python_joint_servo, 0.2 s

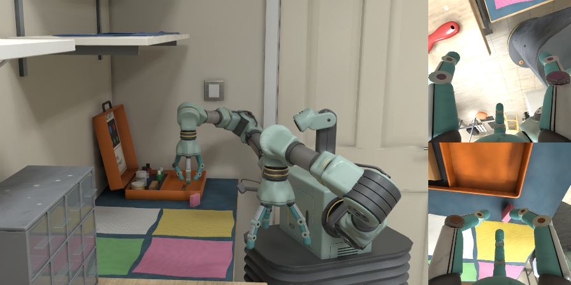R joints 4 113 16 111 -104 124 29, 317 -457 99, 0 0 -100, -68 73 0, 42, tips 0 -29 147, 25 14 147, -26 15 147. L joints 139 52 -96 125 -90 124 -68, 301 232 134, 0 0 -100, -17 -99 0, 142, tips 0 82 147, 71 -41 147, -71 -41 147. Torso joints 156. Base. Camera 867 1372 643, -33 -92 -21, -94 33 0
right.servo_j([0.075, 1.973, 0.288, 1.929, -1.820, 2.164, 0.511])
right.gripper.move(0.042)
right.move_thumb(0.000, -0.029, 0.147)
right.move_index(0.025, 0.014, 0.147)
right.move_middle(-0.026, 0.015, 0.147)
left.servo_j([2.422, 0.913, -1.675, 2.182, -1.573, 2.159, -1.187])
left.gripper.move(0.142)
left.move_thumb(0.000, 0.082, 0.147)
left.move_index(0.071, -0.041, 0.147)
left.move_middle(-0.071, -0.041, 0.147)
torso.move(0.156)
base.move(0.000, 0.000, 0.000)

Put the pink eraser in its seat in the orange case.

right.servo_j([0.086, 1.919, 0.335, 2.064, -1.827, 2.180, 0.700])
right.move_thumb(0.000, -0.028, 0.147)
right.move_index(0.026, 0.014, 0.147)
right.move_middle(-0.025, 0.015, 0.147)
left.servo_j([2.424, 0.912, -1.675, 2.179, -1.573, 2.161, -1.189])
torso.move(0.155)
